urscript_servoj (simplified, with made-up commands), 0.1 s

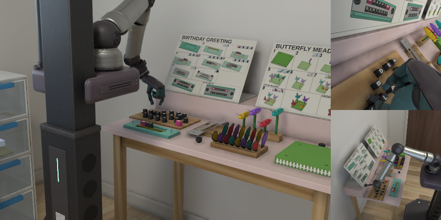R joints -16 69 22 79 109 -64 -38, 570 164 70, 0 -1 -100, 41 -91 1, 12, tips 15 28 124, 15 65 126, 7 44 74, -10 40 66, -22 39 60. Torso joints 770. Base. Camera -1005 -1055 589, 77 57 -27, 60 -80 2
servoj([-0.2761, 1.2033, 0.3854, 1.3823, 1.9030, -1.1091, -0.6602])
rq_move(224)
set_thumb([0.015, 0.028, 0.124])
set_index([0.015, 0.065, 0.126])
set_middle([0.007, 0.044, 0.074])
set_ring([-0.010, 0.040, 0.066])
set_little([-0.022, 0.039, 0.060])
set_torso([0.770])
set_base([0.000, 0.000, 0.0000])

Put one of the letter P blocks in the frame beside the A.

servoj([-0.2687, 1.1818, 0.3768, 1.4349, 1.8642, -1.0706, -0.6605])
rq_move(223)
set_thumb([0.015, 0.028, 0.125])
set_index([0.015, 0.066, 0.126])
set_middle([0.006, 0.043, 0.074])
set_ring([-0.010, 0.040, 0.065])
set_little([-0.021, 0.039, 0.060])
